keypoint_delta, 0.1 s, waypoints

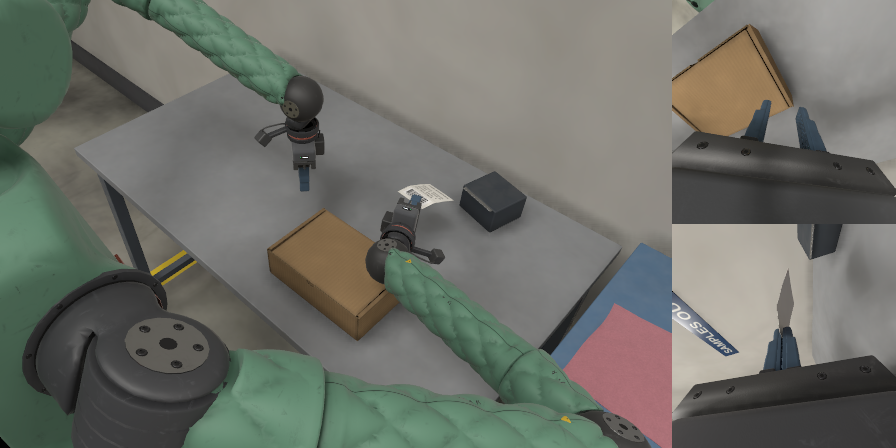R 178 855 902, 35 12 93, -8 99 -10, 0. L -67 840 958, -1 100 -1, -10 0 99, 36. Base. Camera 1052, 0 72 70, 100 -1 0

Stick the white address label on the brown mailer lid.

R478501489508503497509494498 L500500500500500502500501502 B500500500
